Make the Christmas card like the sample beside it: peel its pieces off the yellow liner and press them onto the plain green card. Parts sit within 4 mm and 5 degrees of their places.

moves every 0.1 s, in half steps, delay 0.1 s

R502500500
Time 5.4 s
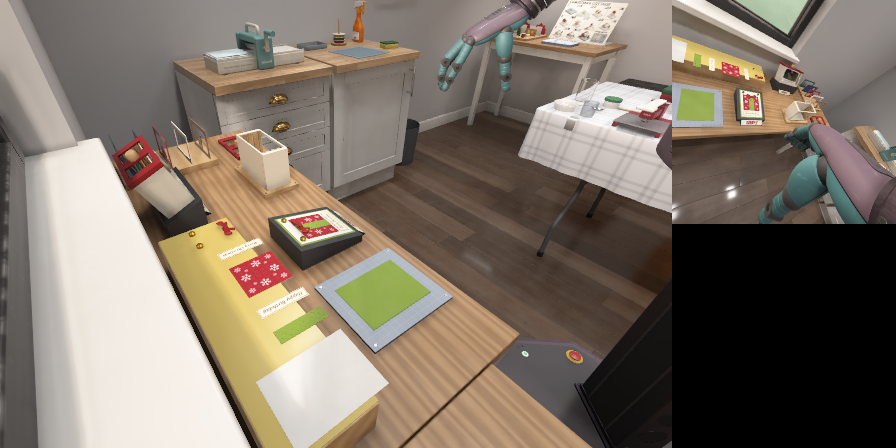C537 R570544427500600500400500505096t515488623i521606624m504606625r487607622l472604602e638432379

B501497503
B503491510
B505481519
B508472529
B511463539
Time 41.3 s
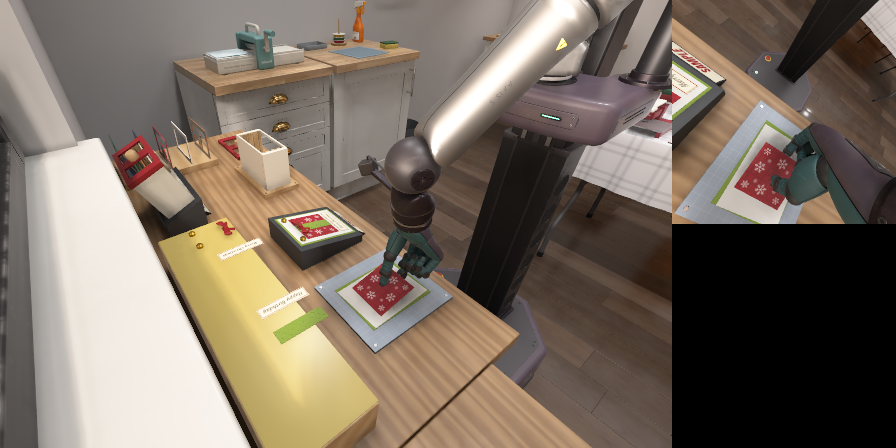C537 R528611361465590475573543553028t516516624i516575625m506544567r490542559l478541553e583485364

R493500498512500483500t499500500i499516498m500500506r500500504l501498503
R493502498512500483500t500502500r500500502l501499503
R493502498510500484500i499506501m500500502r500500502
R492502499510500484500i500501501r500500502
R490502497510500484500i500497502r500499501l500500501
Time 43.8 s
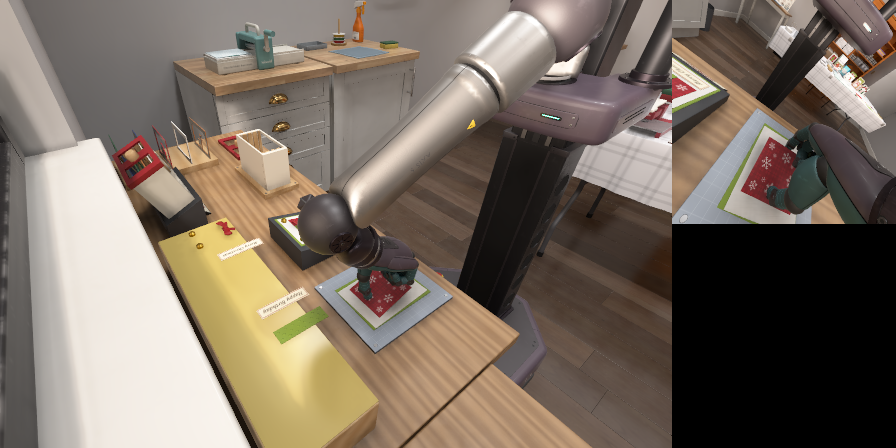C537 R525612359505600504581493559036t515512624i515584625m506544574r490540566l479539559e565509365

R508512507t500491501i501507500
R505510506i500502500
R507510505i500499500
R504512505
R502512506t500495500i500498500
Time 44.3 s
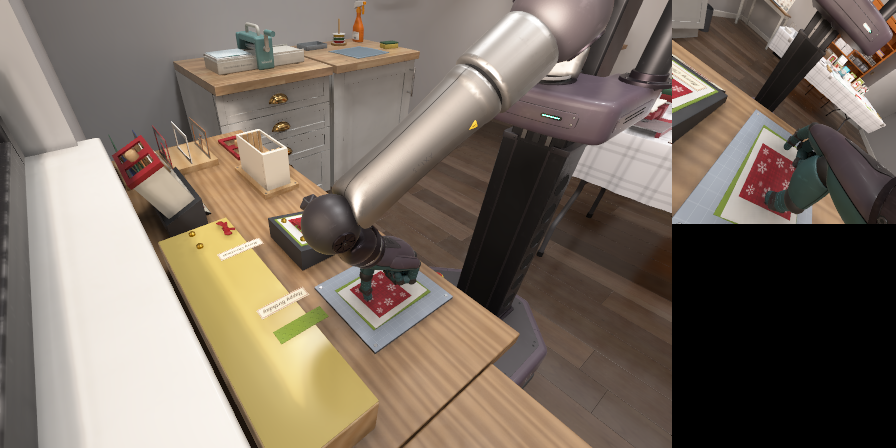C537 R526612360505600504581493558044t515507625i515588625m506544574r490540566l479539559e566508365

R495510519i500499500
R490510533
R500510548t502496500
R517508558t507497500
R537508557t510501500
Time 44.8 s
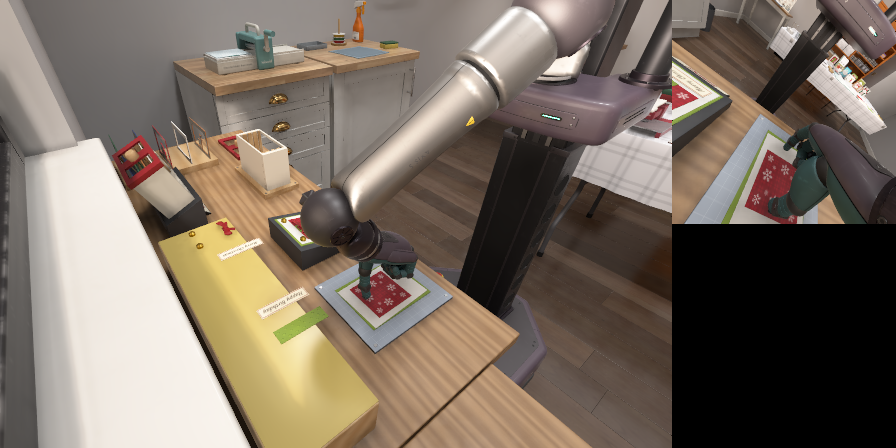C537 R526613366505600503580494559053t508498623i515587625m506544574r490540566l479539559e566506365

R554506546t511506501
R561506516t509509501
R559506484t506511501
R549508459t502512500
R538508447t498513500
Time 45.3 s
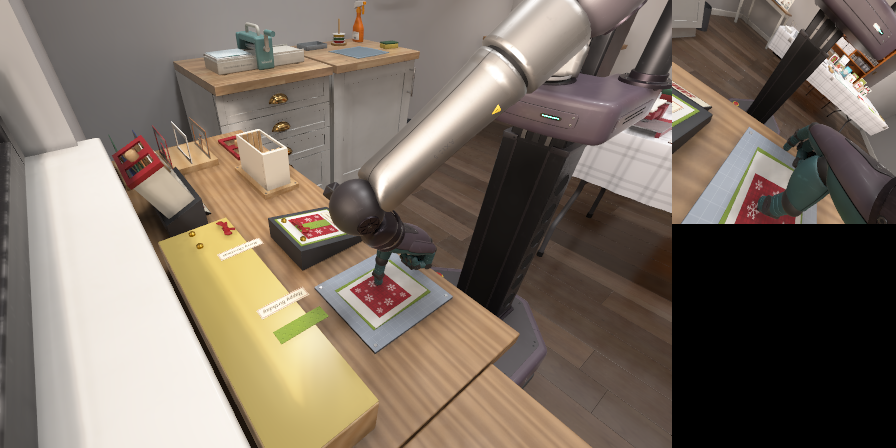C537 R536613367505600504581494558049t524501624i515587625m506544574r490540566l479539559e573501363

R508508445t496511500
R479506448t494508501
R463498456t493503501
R463490466t491497501
R474478480t492493501
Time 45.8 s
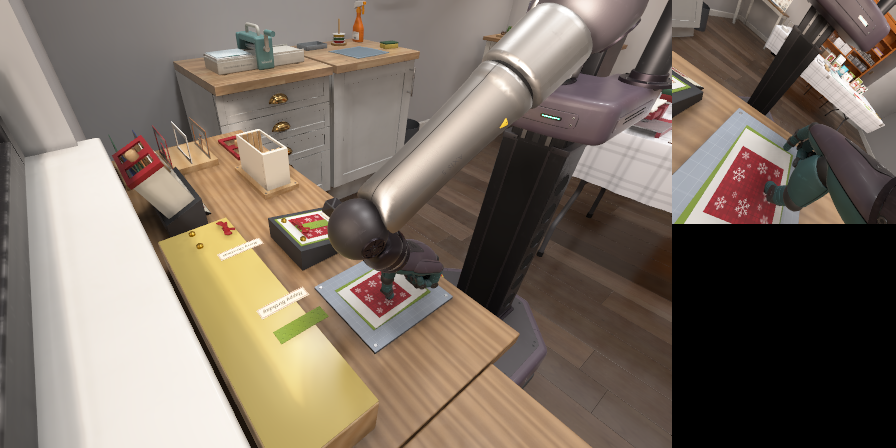C537 R533612357506600505581492558036t518514624i515587625m506544574r490540566l479539559e570507363

R488470491t495494500
R497474500t499494500
hold
hold
R500498503t501499500
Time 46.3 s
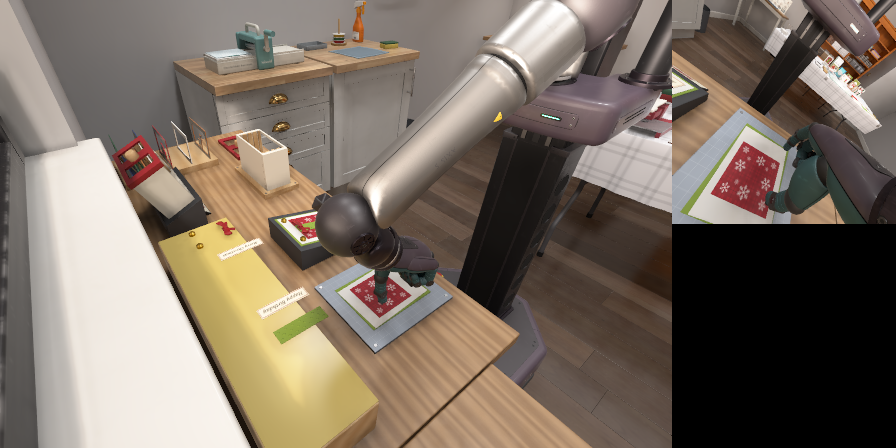C537 R531608355507600505581492558044t515506625i515587625m506544574r490540566l479539559e570505363

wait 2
Rt500498500i501503500m500500504
Rt500492501i503509501m499502521
Rt500486500i506515500m498522542
Rt500485499i506514499m500555545
Rt500490498i506509498m501554529
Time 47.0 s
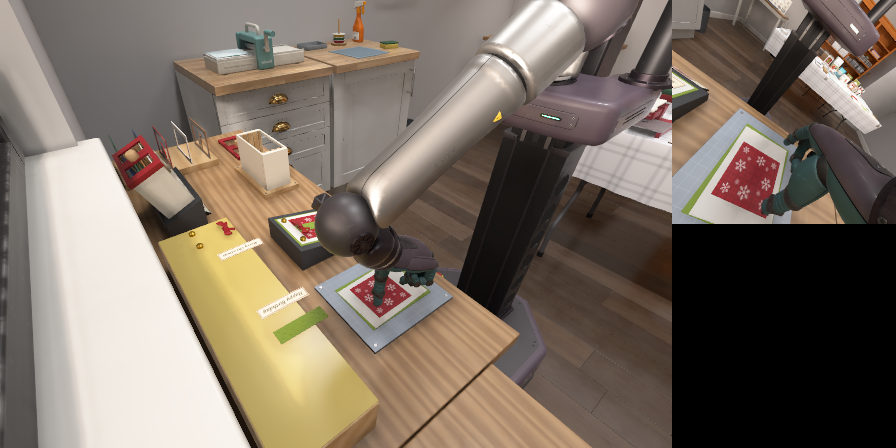C537 R531608355507600505581492558075t515493625i521602625m504564617r490540566l479539559e570505363

Ri503504499m502541509
Rm501518500
Rt500499500
R500498503t500504501i500495501m500494499
R496492501497500505500t500511501i500488501m500489499
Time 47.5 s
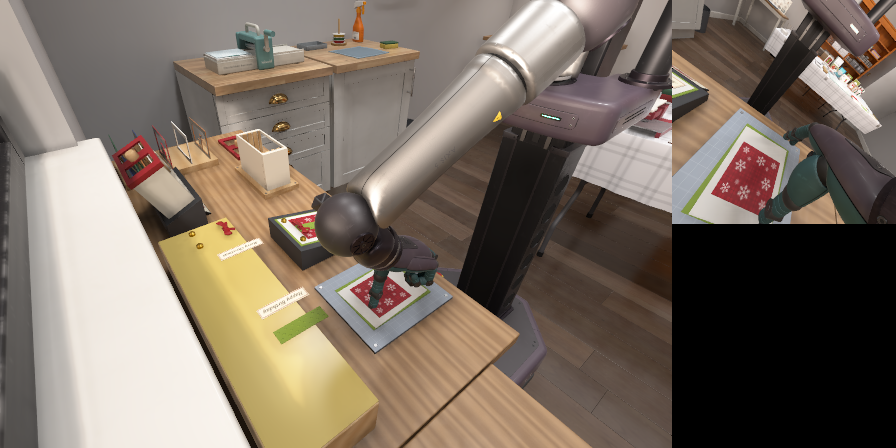C537 R531608355507600505581492558096t515488623i524605625m506604626r490540566l479539559e570505363

R493486498493500511500t500513501i500486501m500489500e506474501
R487476493486500518500t500512501i500488500m500488500
R481468492481498525500i500489500m500488500
R474460487476498531500t500503499i500489500m500488500
R473458485475498533500t500501498i500489500m500488500
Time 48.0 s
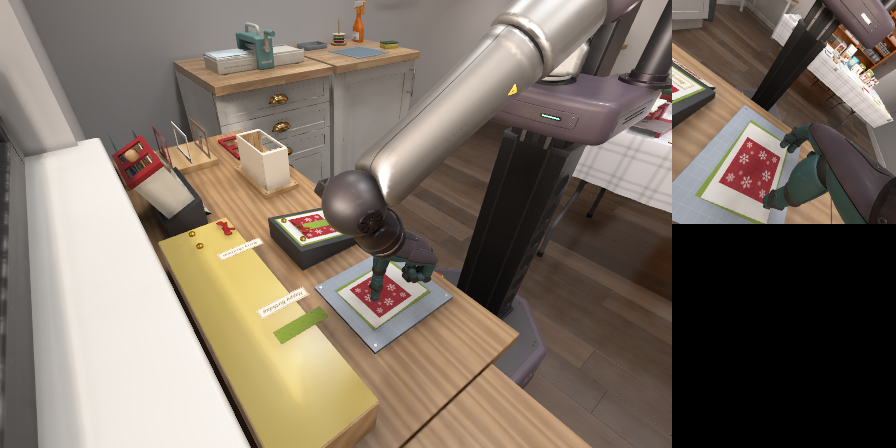C537 R527604353493600495580509559065t515504625i523584626m506584625r490540566l479539559e574495364

R467464480473498534500t500506499i500489500m500488500
R461470480474498535500t500509500i500488500m500488500
R455476475473498537500t500510500i500493500m500495500
R451482473473498537500t500511500i500494500m500495500
R448486470473498537500t500511500m500497500
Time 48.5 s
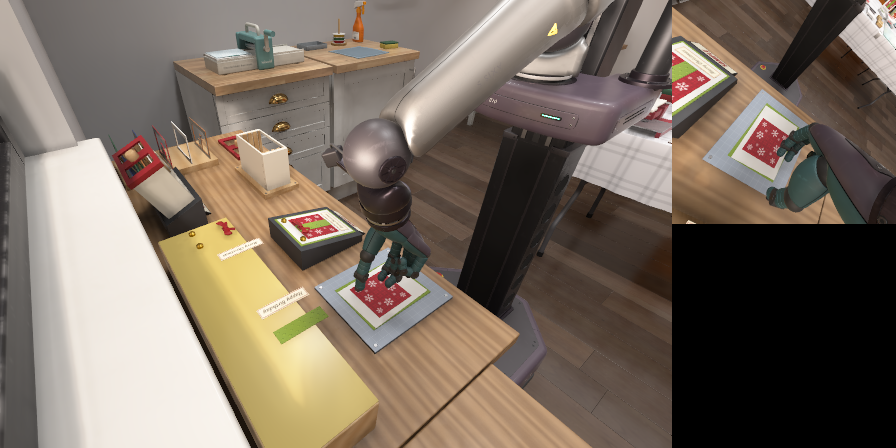C537 R518597347468591475573541555040t515515625i523570626m506571625r490540566l479539559e581484365

R445486469474500535500t500511500m500497500
R446486471476500534500t500503499i500497499m500497499
R451488473476498531500t500504500i500499500m500499500
R463490478480498526500t500504499i500498499m500498499
R473492485485498520500t500503500i500501500m500501500
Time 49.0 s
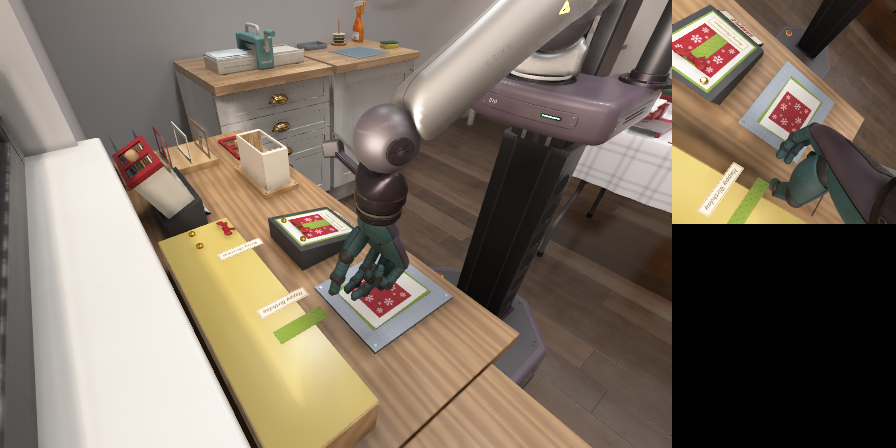C537 R506594339447575460559566546026t515525624i523566625m506567625r490540566l479539559e583481366

Rt500501500
R494498499m500501501
R498498501498500501500
hold
hold
hold
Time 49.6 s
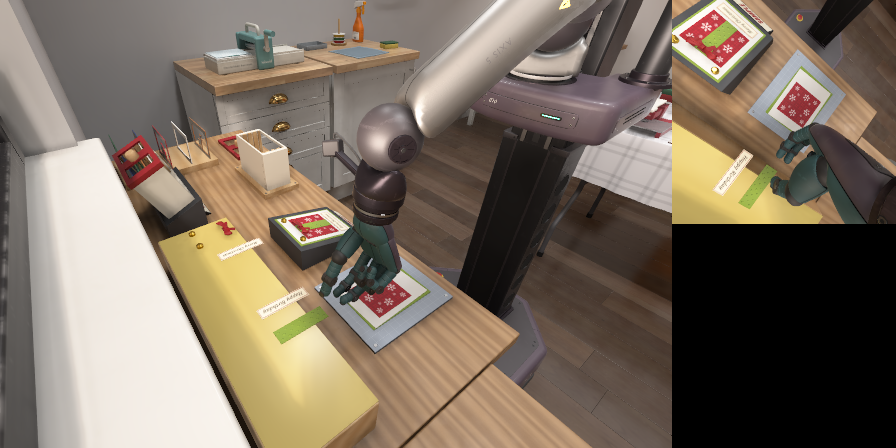C537 R504594338444571457556571544026t515526624i523567625m506567625r490540566l479539559e583480366

R495506497t500502499m500499499
R488516491t501507499i500498500m500497499r500500499l500501499
R479526486t500502500i500501500m500499500r499500500l500501500
R475532484t500504500i500498500m500498500r500500499
R476528486t499499501r500500501
R481522489t500502500r501500500
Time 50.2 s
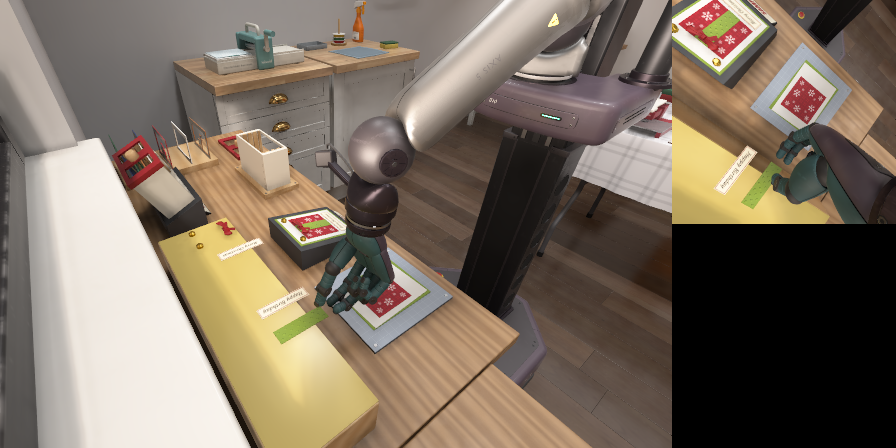C537 R500598335444571457556571544020t515531624i523566625m506565625r490540565l478539559e579487364

Rt500499500i500499500r500500501
Rt500499500i500499500
hold
Rt500504500i500496500m500496500
hold
Ri500496500m500496500
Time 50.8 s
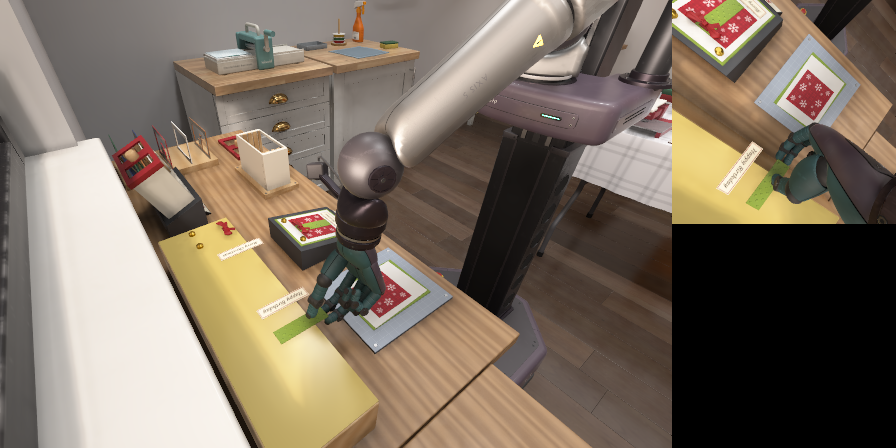C537 R498600334444571457556571544016t515532624i523563625m506563625r490540566l479540559e578489364

Rt500504500i500496500m500496500
Ri500496500m500496500
Rt500503500i500496500m500496500
Rt500504500i500496500m500496500
Rt500504500i500495500m500496500
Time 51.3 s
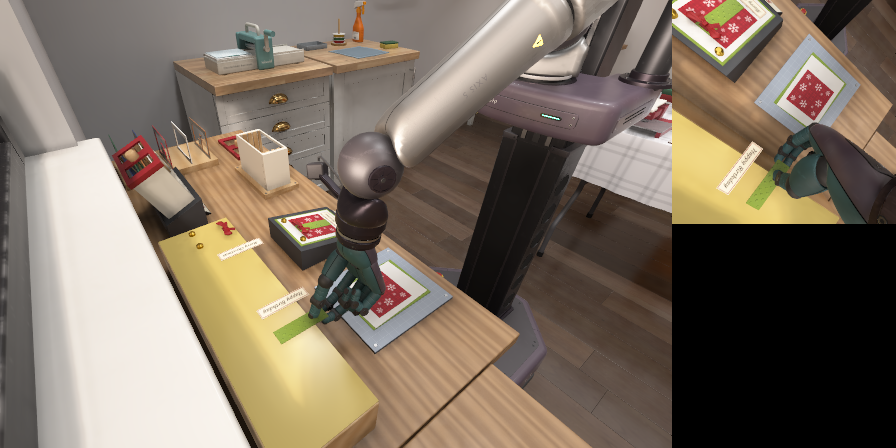C537 R498600334444571457556571544005t515536624i524557625m506557625r490540566l479540559e578489364

Rt500499500i500495500m500496500
Rt500501500m500498500
Rt500505498i500499499m500500499r500500499
Rt500509498i499499499m500499499r500500497l500500498
Rt501509497
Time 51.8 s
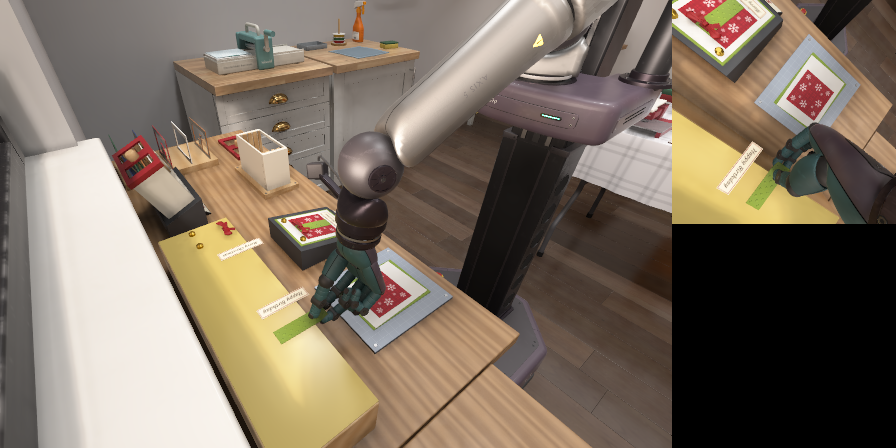C537 R498600334444571457556571544000t515538624i524552625m506553624r490540566l479540559e578488364

Rt501510497i499497499m500497499r500500497l501500497
Rt501510497r500500497
Rt501511496i499496498m500497498r500500497l501501498
Rr500500497l500500498
Rr500500497l500500498
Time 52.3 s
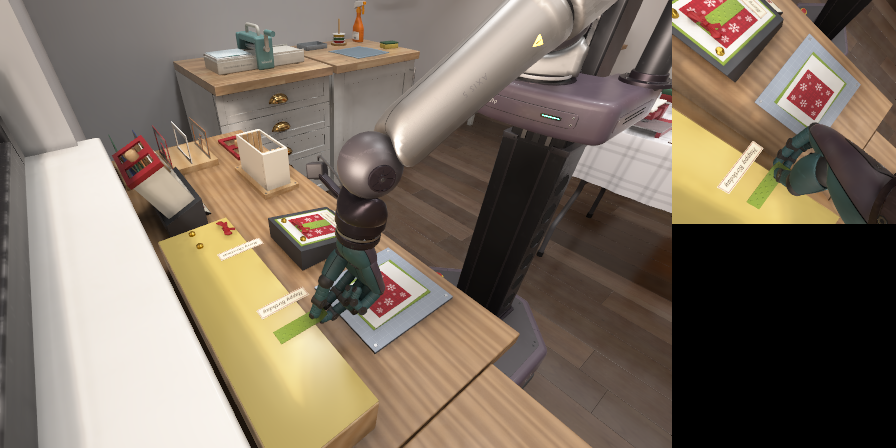C537 R498600334444571457556571543000t515539624i523552625m506552624r490540561l479540555e578488364

R502500503l500500498
R501496502r500501497l500501498
R500488500l500501498
R498474501
R498458501
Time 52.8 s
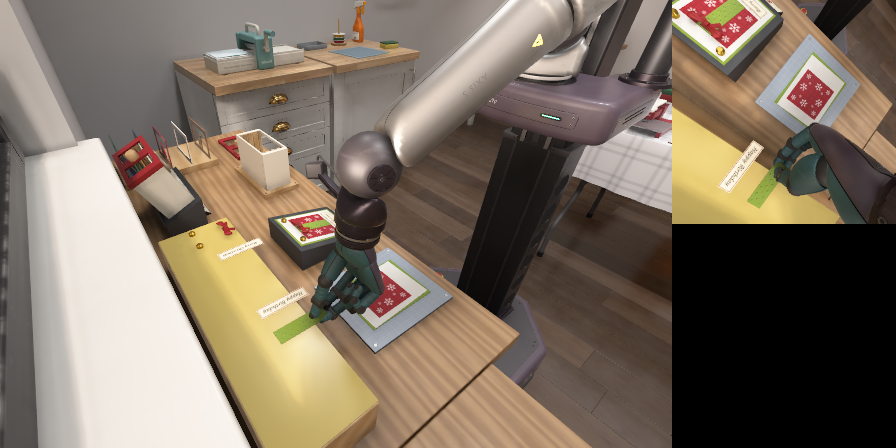C537 R498599334444571457556571544000t515540624i523552624m506552624r490541557l478541552e579488364

R505440506m499497499r499501499l500501499
R514426514
R529428531
R547440547r500502499e537428524
R563466567
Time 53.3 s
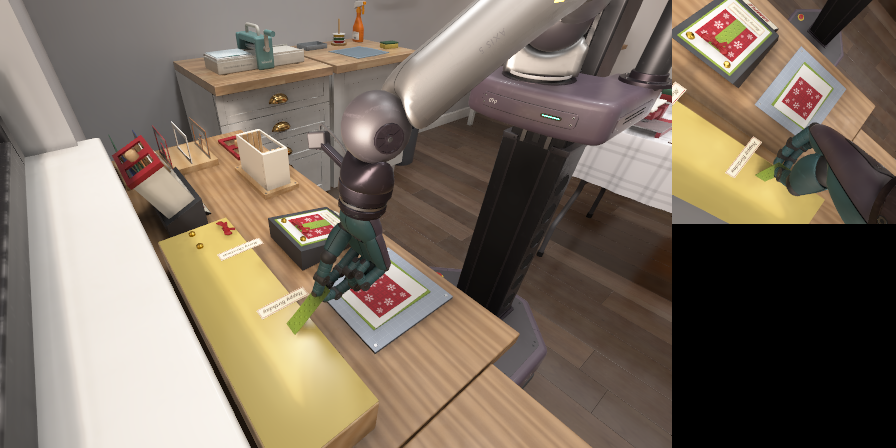C537 R501587337444571457556571543000t515540624i523552624m506552624r490542556l478542551e584476368

R573490577
R575522579
R570544570
R560566557
R553578548
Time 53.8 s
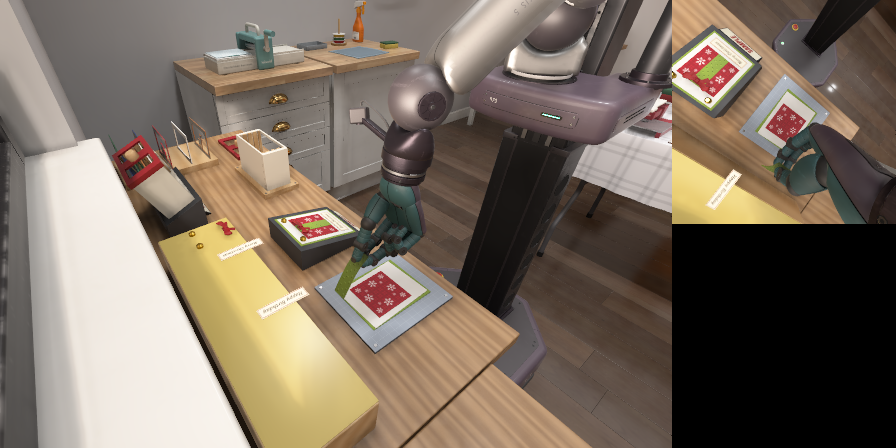C537 R516588352444571457556571543000t515540624i523552624m506552624r490543556l478542551e589467372

R548578541
R545570538
R542558533
R535548531
R526536523
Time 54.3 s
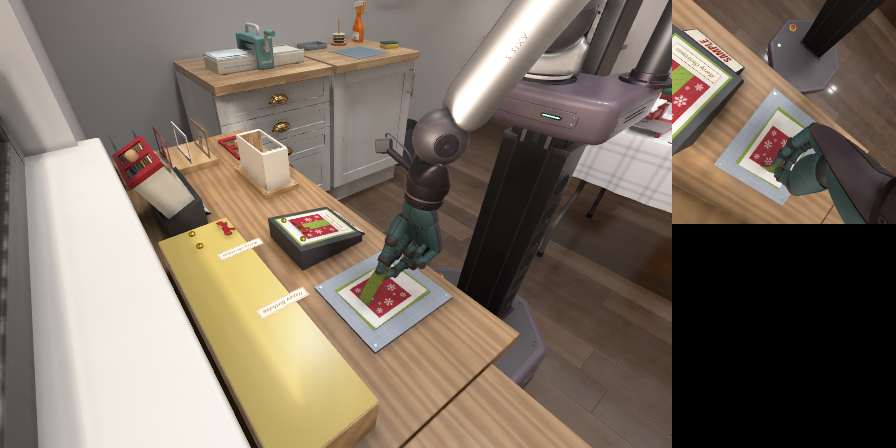C537 R526604359444571457556571544000t515540624i523552624m506552624r490543556l478542551e582470372

R518524516
R510514510
hold
hold
hold
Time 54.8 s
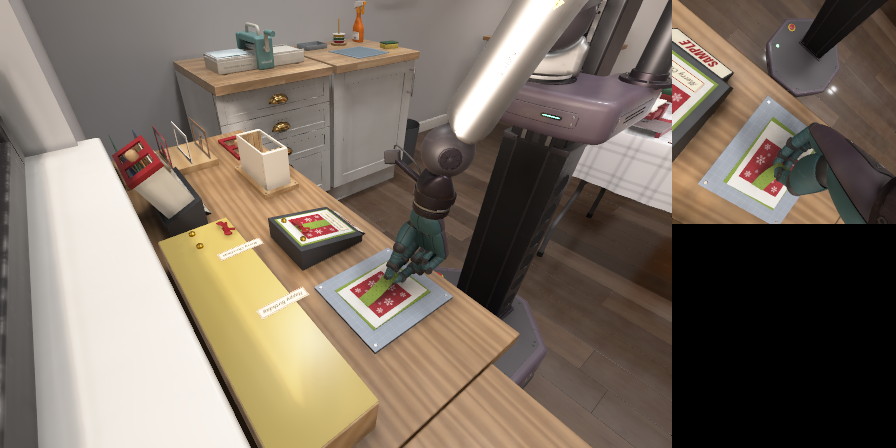C537 R529608362444571457556571544000t515540624i523552624m506552624r490543556l478542551e579471372

hold
R501502502503500495500
R501504502508500491500t500509497m500496498
R500508500516500482500
R500510500523500474500
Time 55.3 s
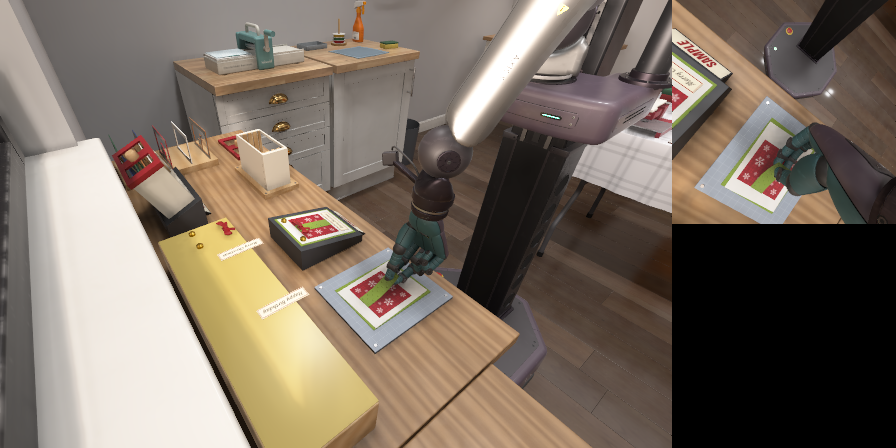C537 R529609362448575460559566546000t515540624i523552624m506552624r490543556l478542551e583475369

R497510500527500466500
R496506501528500465500
R493504501530500464500
R494502499530500464500
R493500498529500462500
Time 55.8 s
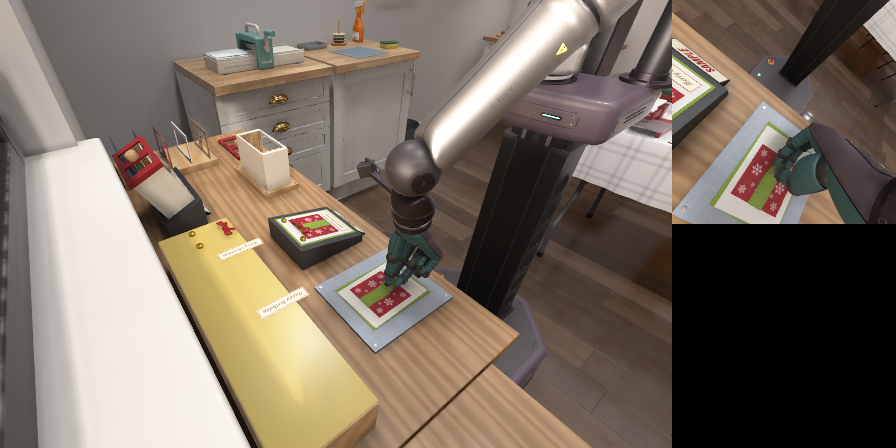C537 R529612362470593478573537558000t515540624i523552624m506552624r490543556l478542551e583487363

R493498498527500463500
R493498498527500463500
R493500498527500463500
R493502498529500462500
R493504498527500463500
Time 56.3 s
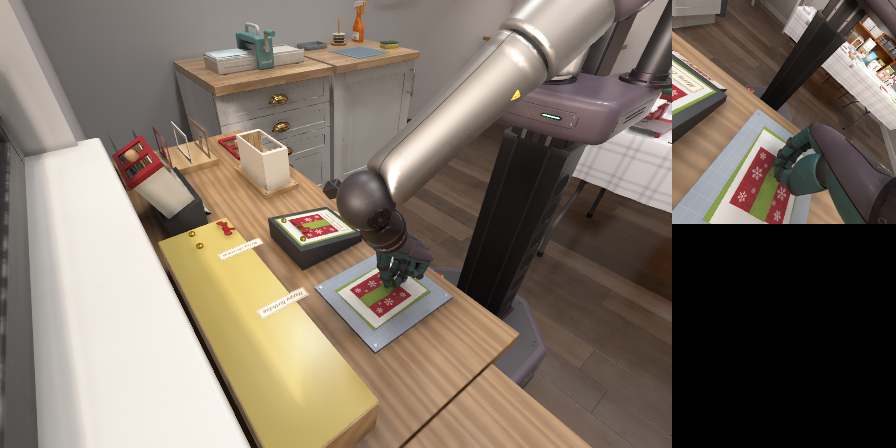C537 R528612362497600499578503562000t515540624i523552624m506552624r490543556l478542551e572501363

R493504498524500469500
R496506498517500476500
R498506501512500486500
hold
hold
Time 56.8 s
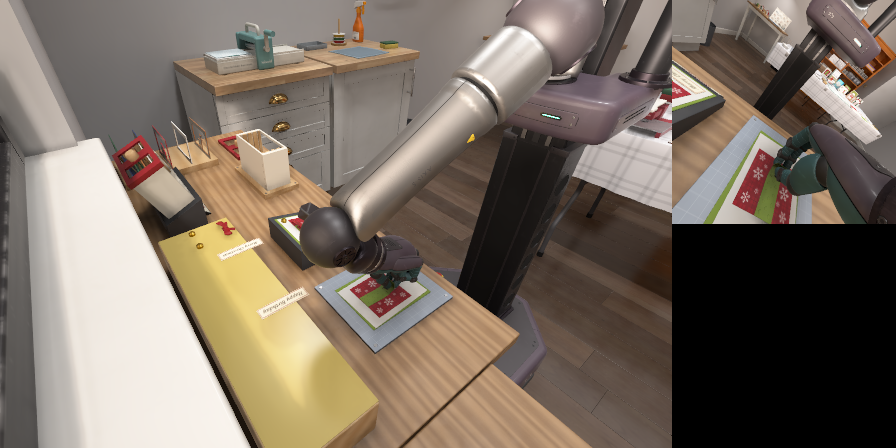C537 R528612361513598512577483561000t515541623i523553625m506553624r490543556l478542551e564513365

hold
hold
R504508505t500506498i500498499m500496498
R504512505t500504499i500499500m500497499
Rt500503500r500500501
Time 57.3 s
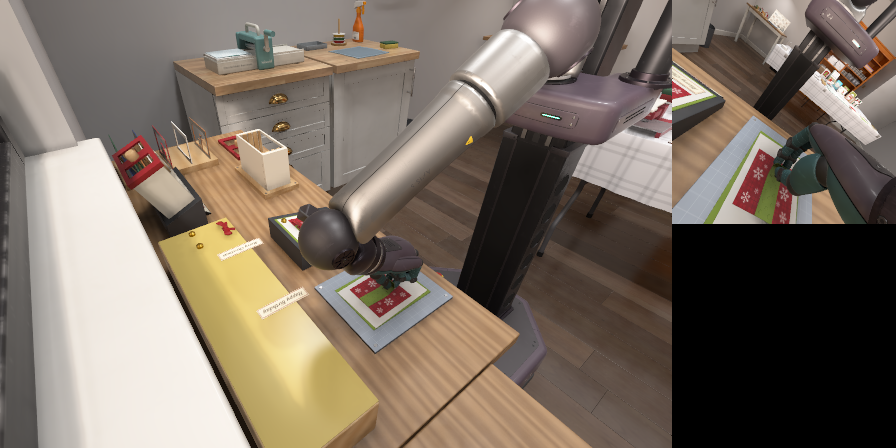C537 R528612361513598512577483561000t515541623i523554625m506553625r490543556l478542551e564513365

R502514503t500502500i500497499m500497498r500499502l501499501
Rt500501500l501499502
R504512505i500497499m500497498
R506510508i499499500m500499500r500500499l500501500
R507508509t500498500i499501500m500501500r500501499l500501499
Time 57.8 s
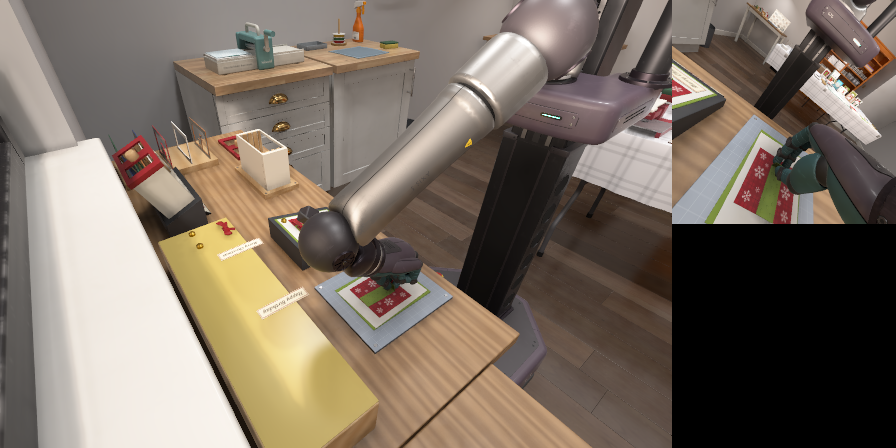C537 R528613361513598512577483561000t515542623i524555626m507555626r490542557l479541552e564513366

R510508510t500496500i500503500m500503500
R511508511t500495500i500506500m500505500l500500499
R511506511t500484501i501515500m499513500r500498503l500498502
R511504511t501481502m500510500r500499503l500499503
R511504511t501478502i500515499r500497504l500499504
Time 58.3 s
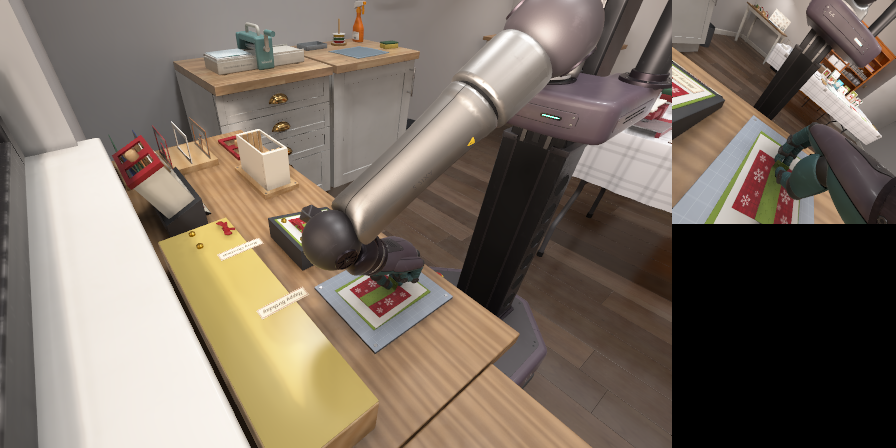C537 R529613362513599512577483561009t514539621i523560624m506566626r490541559l478540553e565512365

R511502511t501477503i500513500r500499505
R508504507t502480502i500501500r500499505l501498503
R504506505t502482503i500496501r500500504l501498503
R496506498t502483503l501499503
R485506491r500500502
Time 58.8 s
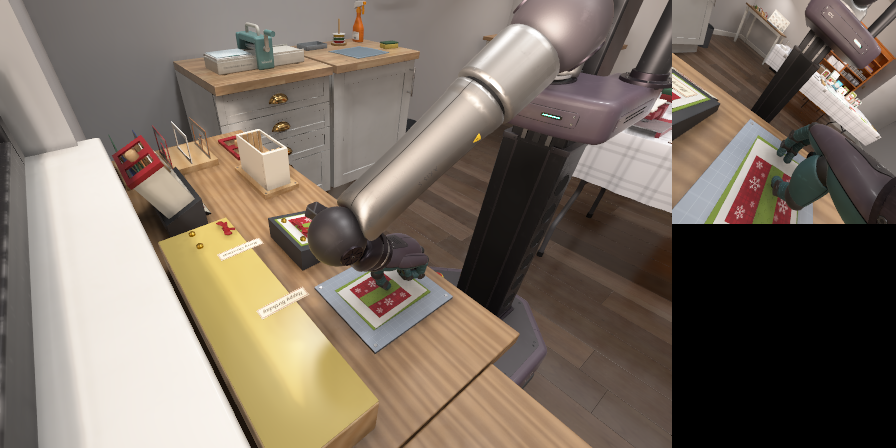C537 R531612363513598512577482561027t515526623i524569625m507567626r490540565l479539558e566511365

R474508483t501485503
R467510478l500500501
R465510474
R465508474
R472500481t498485503
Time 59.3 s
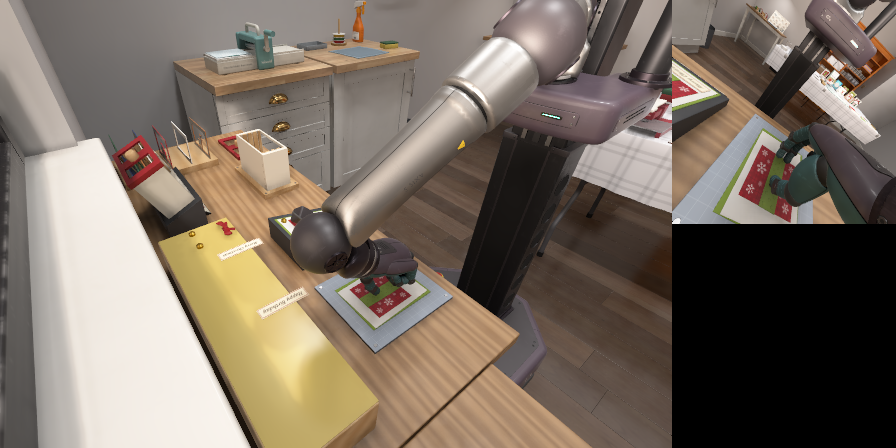C537 R524612359513598512577482561026t517526624i523568625m507567626r490540566l479539559e561517367

R489490493
R521488517t497486502
R551492539t498491500e537442479
R566496552t498499499
R566502552t500510499
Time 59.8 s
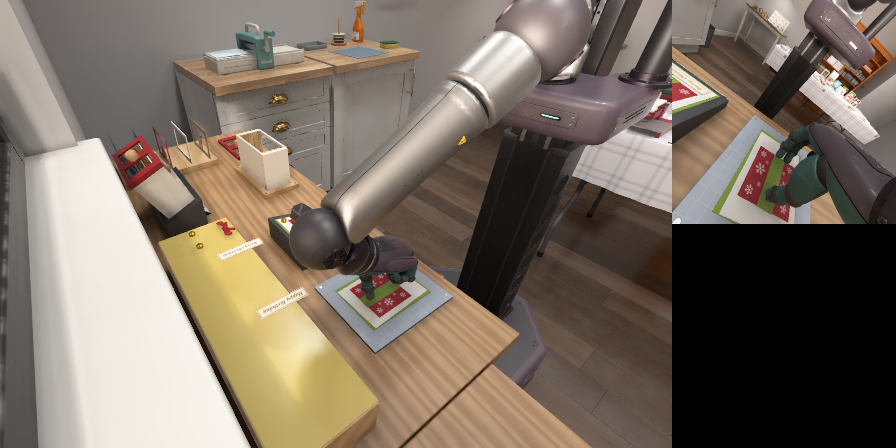C537 R529611362513598512577482561040t514512626i523568625m507567626r490540566l479539559e565510365

R544510537t500513499
R518518516t501511499
R492516496t501507499
R479512486
R475504484t501504499
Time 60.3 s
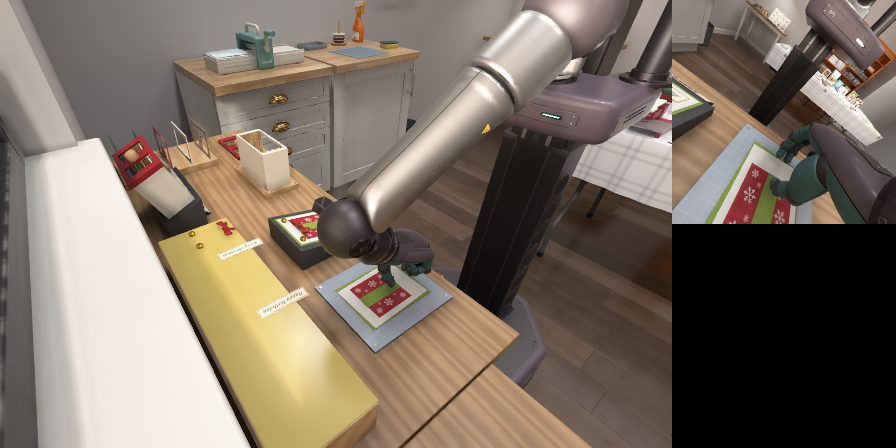C537 R532612365513599511577483561024t515529624i523568625m507567626r490540566l479539559e567508364

R476492486
R483478491t500496501
R492468496t500496501
R499474498
R501486502
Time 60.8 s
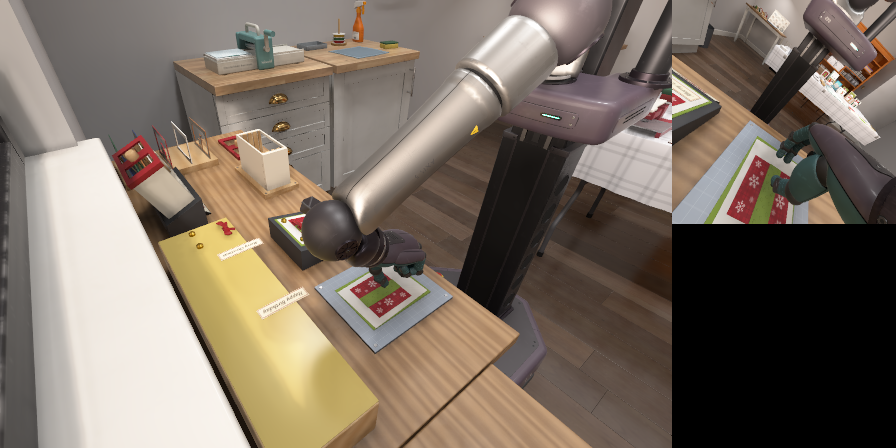C537 R529608362513598512577482561026t515527624i523568625m507567626r490540566l479539559e566508365

hold
hold
hold
R497492505495500504500
R492482506492500509500
R485466510485500517500
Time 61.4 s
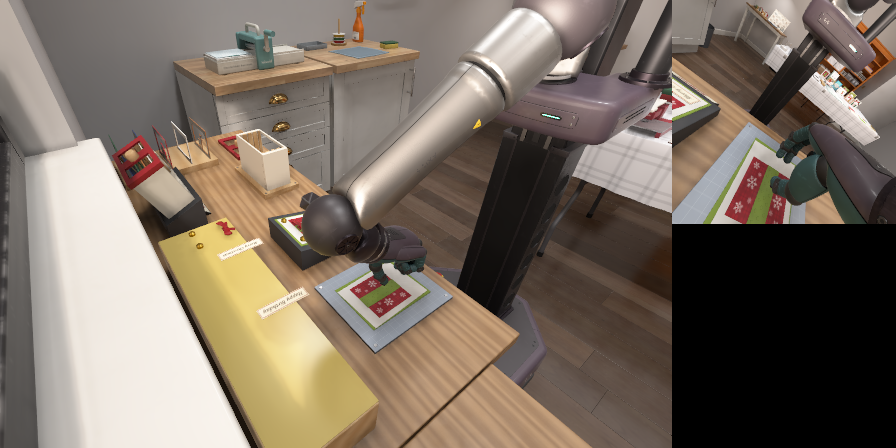C537 R528607363511599510578485561026t515526625i523568625m507567626r490540566l479539559e567506365

R477456513481500525500
R472446517475502530500
R468444518475500533500
R458448521473500534500
R446458525473500534500
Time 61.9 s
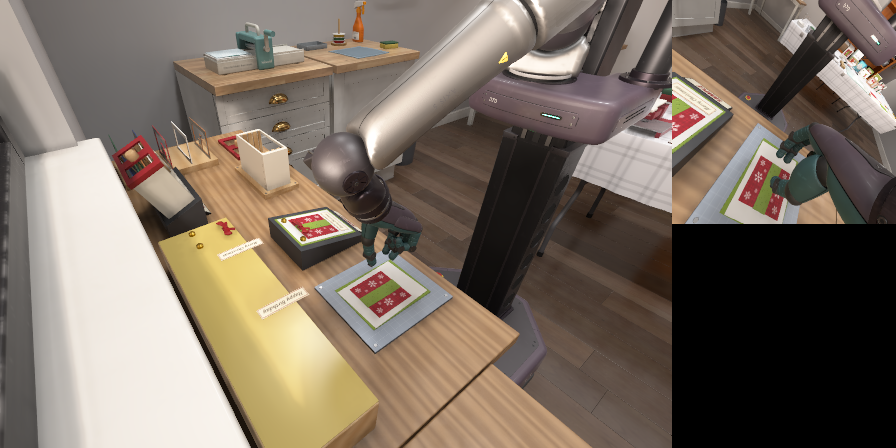C537 R521597365490599493578512561026t515526625i523568625m507567626r490540566l479539559e574488366

R424474532473500534500
R404488537475500533500
R391498540475500533500
R386502539475500533500
R385504542473500534500
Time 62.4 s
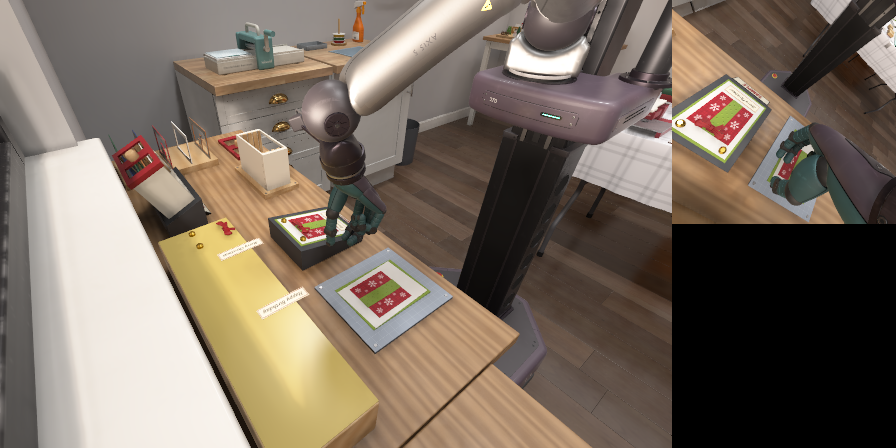C537 R500594371467591474571542556026t515526625i523568625m507567626r490540566l479539559e569481372

R385504542473502534500
R389506539475502533500
R396506536475500530500e437498550
R417504530481500525500e446498545
R442502523486500518500e460500534
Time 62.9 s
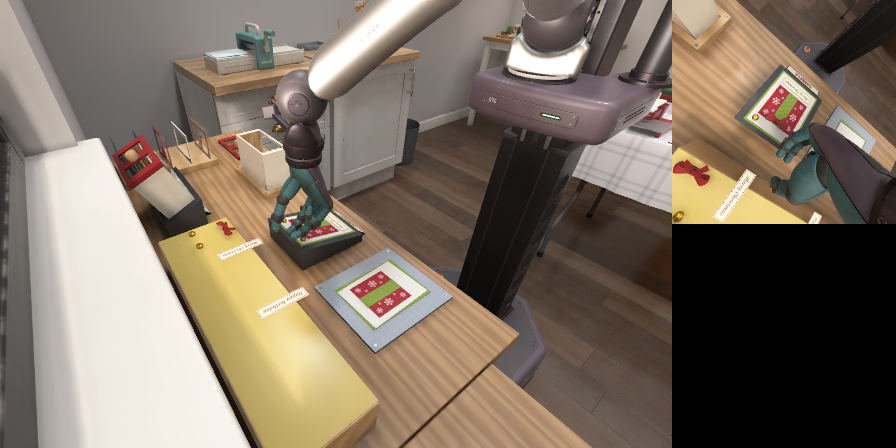C537 R476595378447575459559567545026t515526625i523568625m507567626r490540566l479539559e556480381

R469500512
R487500506
R497498502498500501500
hold
R501498502
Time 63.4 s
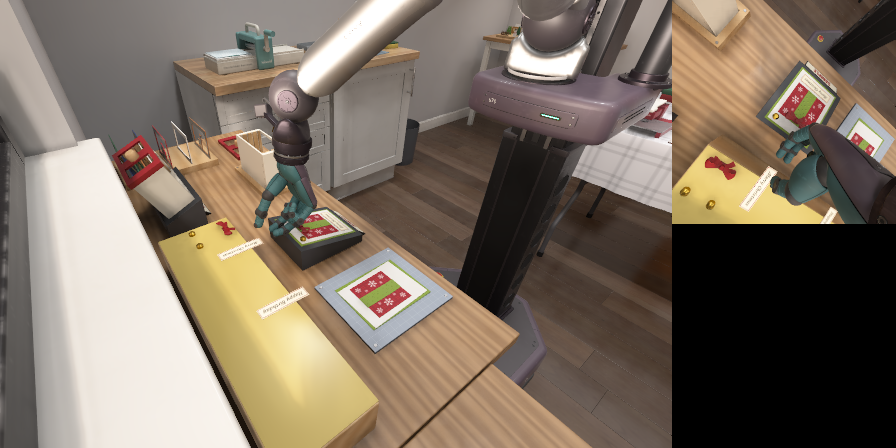C537 R472594379444571457556571543026t515526625i523568625m507567626r490540566l479539559e553480383

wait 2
R495506497t500504499i500499499m500498499
R490514490t500508498i500496499m499496498r500500498l500501499
R482522484t500503500i500499500m500499500r500500499l500501500
R478528482t500504499i500498500m500498500r500500499l500500499
R479524483t501506498i500497499m500497499r500500497l500500497
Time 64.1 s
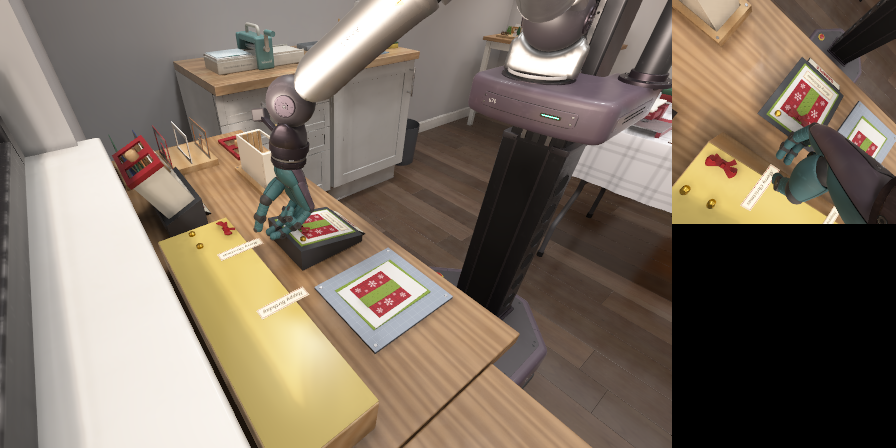C537 R469597377444571457556571543019t515531624i523566625m506565625r490540565l478539559e551485382

R484520490t500498500i500499500m500499500r500500501l500500501
Rt500499500r500500501l501500501
R497504500t500502500i500499500m500499500r500501500l501500500
Rt501508498i499497499m500496499r500500497l501500497
Rt499500502i500497501m500496501r500500501l500500501
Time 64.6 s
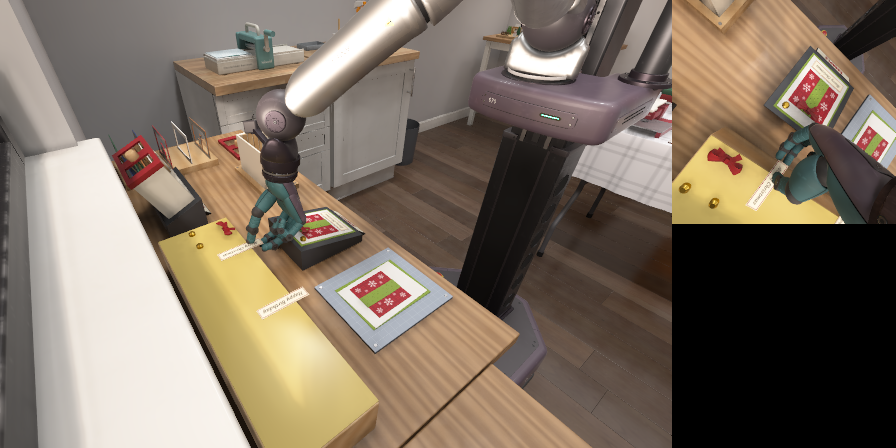C537 R467601375444571457556571543014t516534623i523564625m506563624r490540565l479539558e550488382

Rt499499502m500497501
R501498502t499498502i501498501m500497501
Rt500504500i500495500m500495500
Rt500505500i500494500m500495500
Rt500505500i500494500m500495500
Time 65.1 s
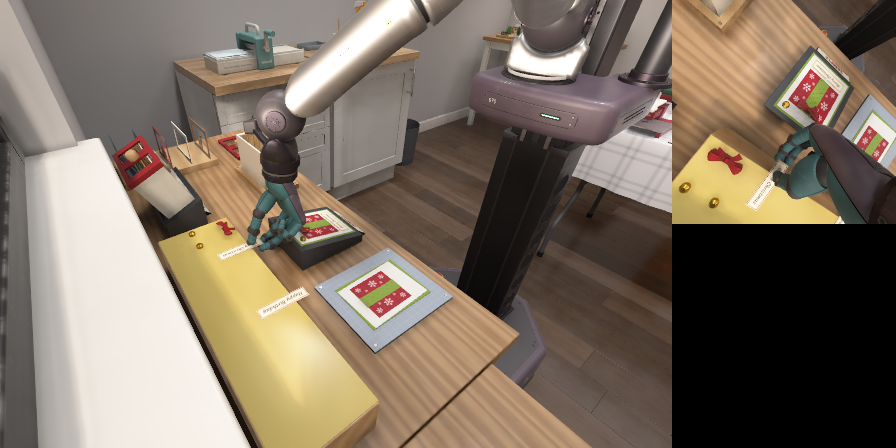C537 R467600375444571457556571543007t515536625i524559626m506557625r490540566l479539560e550488382

Rt500499500i500494500m500495500
Rt500503499i500498499m500499499
Rt500507498i499498499m500499499r500500499l500500499
Rt501509497i499499498m500499498r500500497l500500497
Rt501509497i500498499
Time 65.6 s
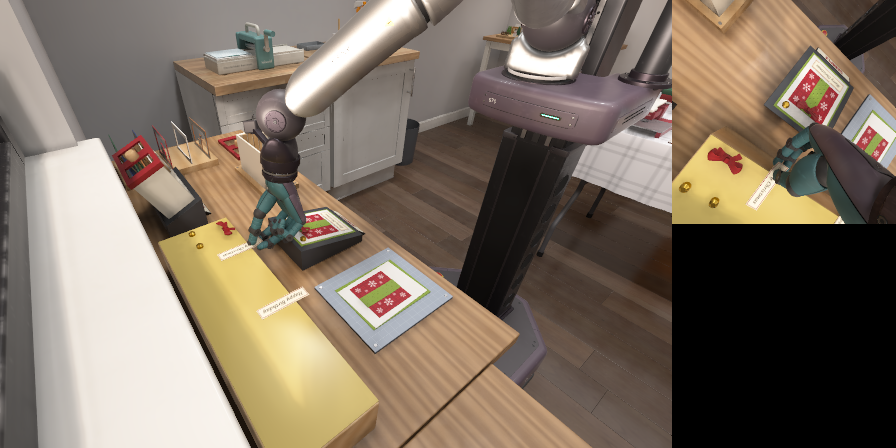C537 R467600375444571457556571543000t515538625i523553625m506553625r490540566l479539559e550488382

Rm500498499r500500497
Rt501509497m499497499r500500497l501501498
Rt501510497i499498499l501501498
Rt501511497i499497499r500500497l501501498
Rt501512496m500497499r500500497l500500498
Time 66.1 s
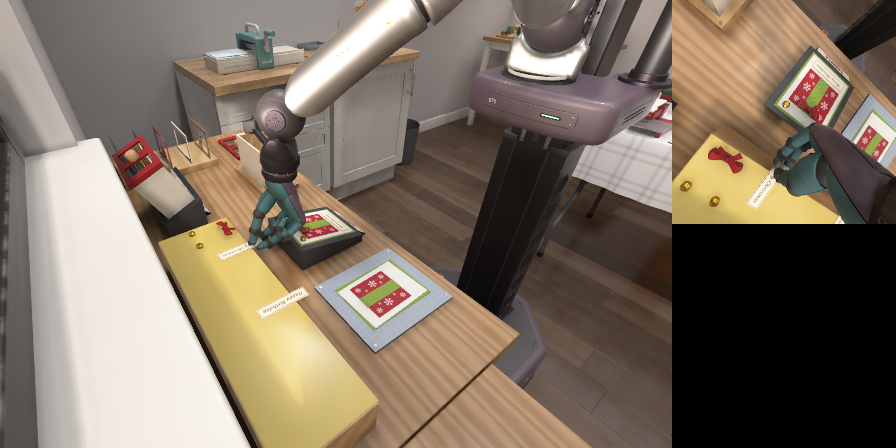C537 R467600375444571456556571543000t515539624i523552624m506552624r490540561l479540555e550488382

Rl500500498
R501496502r500501498l500500498
R500488500r499501498l500501498
R498474501t501511496i499497499
R498458501m500496498r499501499
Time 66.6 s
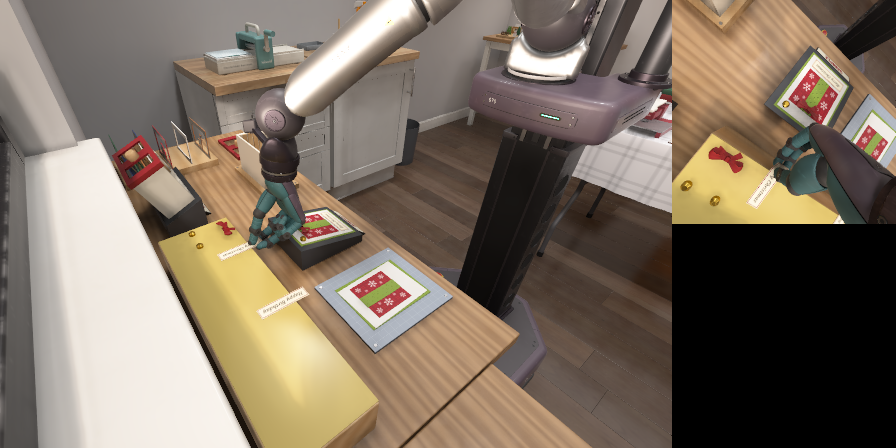C537 R467599375444571457556571543000t515540624i523552624m506552625r490541557l479541552e550487382

R507440505i499496499r500501499l500501499
R516428508500504500500
R537428504500514500500r500501499
R556438499500528500500
R581460487500546500500
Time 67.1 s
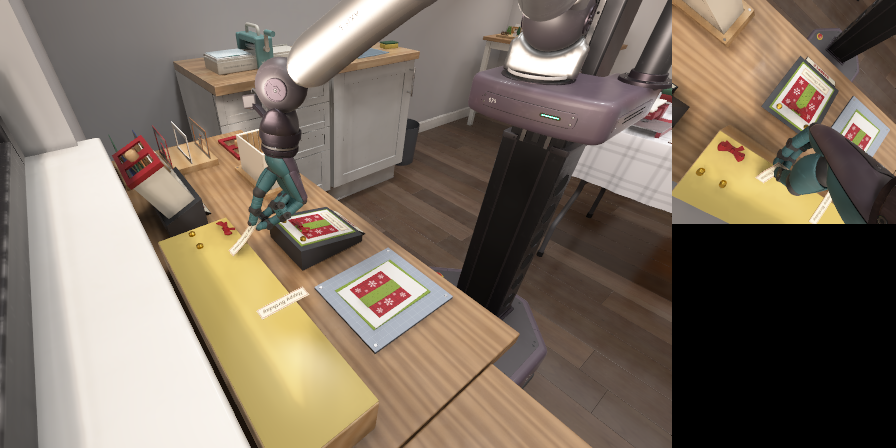C537 R470586375442571459558571541000t515540624i523552625m507552624r490542556l478542551e558477381

R599480478500560500500
R613494469500570500500
R616498467500574500500
R616500467500576500500
R614502466500578500500
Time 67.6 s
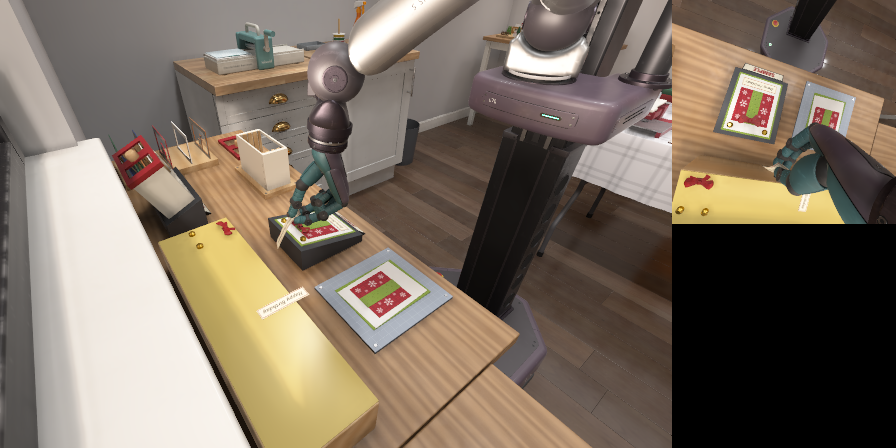C537 R492583371430571489570571510000t515540624i523552625m507552624r490542556l478542551e581474370

R614504466500578500500
R614502466500578500500
R610504469500576500500e597524474
R606510473500574500500
R592526484500568500500
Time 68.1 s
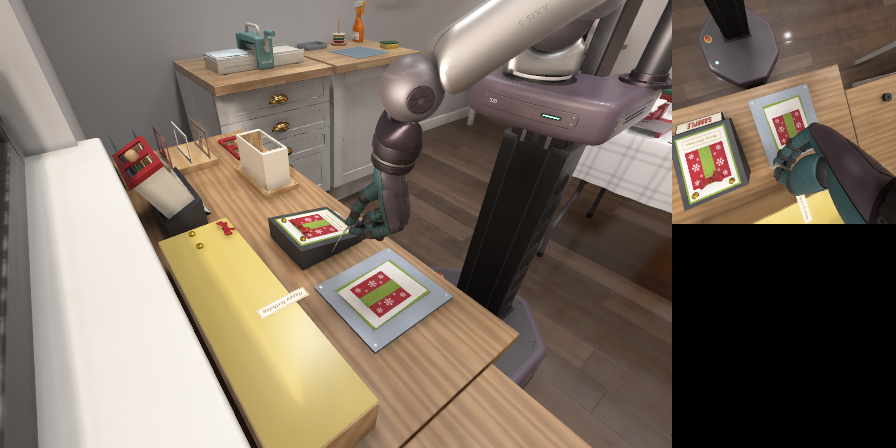C537 R516584365436571529564571471000t515540624i523552625m507552624r490542556l478542551e604478363

R579544497500560500500
R561564510500550500500
R549578517499542498500
R540580515499532498500
R535572503500522500500
